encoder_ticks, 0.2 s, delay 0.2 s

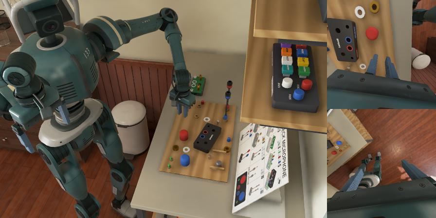R joints -8 131 41 110 -41 98 -137, 321 -264 534, 0 0 -100, 0 -100 0, 110. L joints 57 78 -87 119 -111 68 133, 327 344 103, 0 0 -100, -100 3 0, 22. Torso joints 501. Base. Camera 931 -518 1152, -46 55 -69, 80 59 -6
1957,3539,2519,3303,1579,3163,484,110,2696,2936,1054,3406,782,2822,3565,22,501,0,0,2048

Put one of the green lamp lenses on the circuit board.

1957,3539,2518,3303,1579,3163,483,110,2721,2730,1046,3368,741,2900,3632,22,500,0,0,2048
